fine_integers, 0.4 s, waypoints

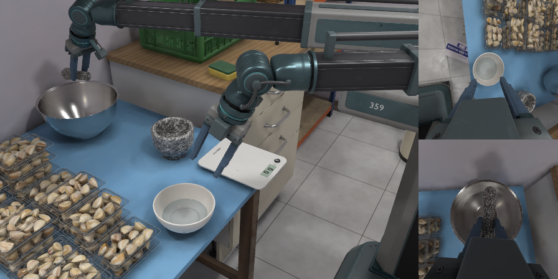R 329 -1041 216, -7 -43 -90, -99 16 0, 26. L 476 -465 212, 13 -37 -92, 2 -93 37, 54. Camera 1052 -56 746, -68 -47 -56, -57 82 -1
32923,-104125,21573,17917,-21127,4072,2606,47639,-46529,21222,27557,650,1751,5400

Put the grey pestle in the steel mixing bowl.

32923,-104142,11596,18018,-21245,3927,30,47615,-46559,11281,27717,655,1684,5400
